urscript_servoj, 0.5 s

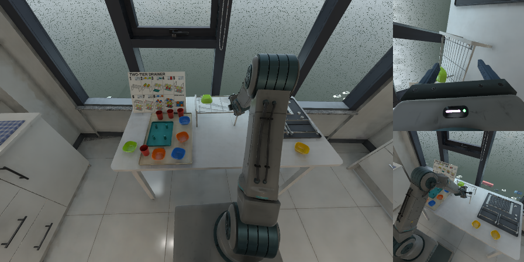R joints 9 37 -4 107 -33 -14 -83, 709 -123 209, 74 -6 -66, -65 -31 -70, 93. Torso joints 532. Base. Camera 2 145 791, 66 -4 -75, -6 -100 0
servoj([0.1656, 0.6373, -0.0713, 1.8661, -0.5735, -0.2406, -1.4447])
rq_move(38)
set_torso([0.532])
set_base([0.000, 0.000, 0.0000])

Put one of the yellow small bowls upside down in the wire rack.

servoj([0.5526, 0.5964, 0.1970, 2.0194, -0.4606, -0.2228, -1.0219])
set_base([0.000, 0.000, 0.0007])
